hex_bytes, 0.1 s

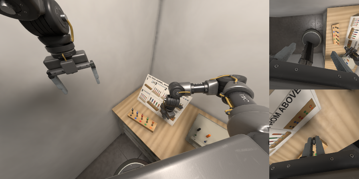R 232 660 335, 0 100 0, 31 0 -95, 11. L -208 245 259, 4 100 -8, 88 0 48, 110. Base. Camera 788, 0 72 69, 100 0 0

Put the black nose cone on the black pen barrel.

72D7337C580D806790ECE800800800800800800000800800800
